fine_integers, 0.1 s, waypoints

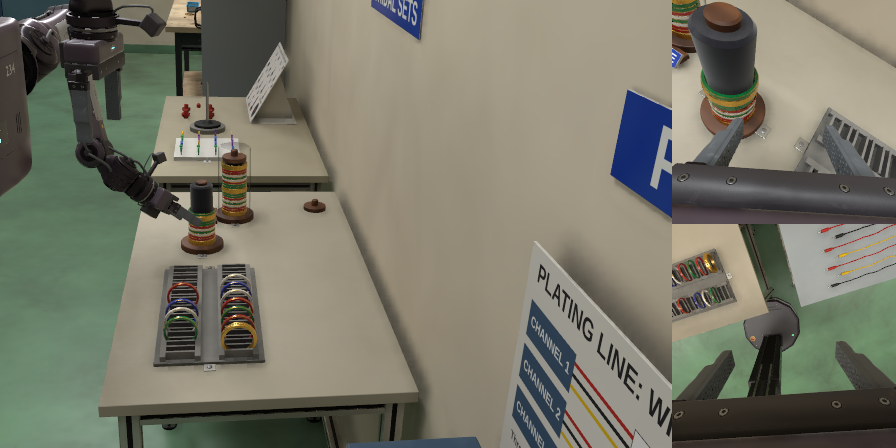R 349 -141 548, 0 0 -100, 0 -100 0, 110. L 300 544 115, 65 41 -65, 64 -75 16, 86. Base. Camera 737 -1193 858, -4 92 -39, 100 6 5
34897,-14122,54768,31404,-18,-35,11000,30048,54396,11487,-25201,-10370,-12460,8595,0,0,0

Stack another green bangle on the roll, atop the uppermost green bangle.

34793,-14098,54801,31414,-12,-9,11000,32077,50955,11679,-25588,-12198,-11140,8595,22,-29,4
